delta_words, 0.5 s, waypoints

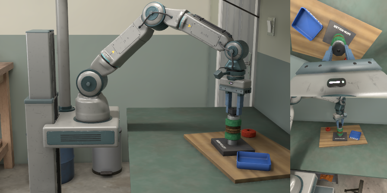R 329 386 1512, 0 100 0, -64 0 77, 38. Base. Camera 549, 0 22 98, 100 0 0

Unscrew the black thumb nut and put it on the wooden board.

R left 1 near 1 ccw 64 close 37 B500500500
